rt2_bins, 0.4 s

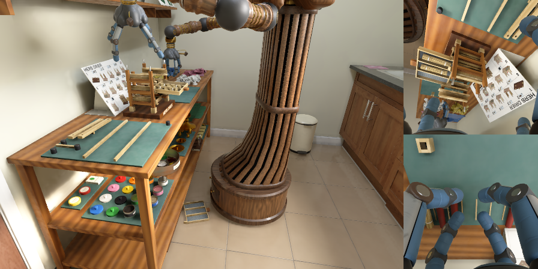R 581 -285 940, 1 0 -100, 84 55 1, 38, tips 0 -29 179, 29 0 179, 0 29 179, -28 0 178. L 674 404 1181, 5 -25 -97, 56 81 -18, 180, tips 0 100 179, 146 0 157, 0 -99 179, -145 0 158. Base. Camera 427 1475 1302, -3 -90 -44, -100 4 0

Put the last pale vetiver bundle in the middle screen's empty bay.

0 150 59 109 129 129 129 204 128 128 128 128 128 128 128 128 128 128 128 128 128 128 128 128 128 128 20 128 128 128 128 128 128 128 128 128 128 128 128 128 128 128
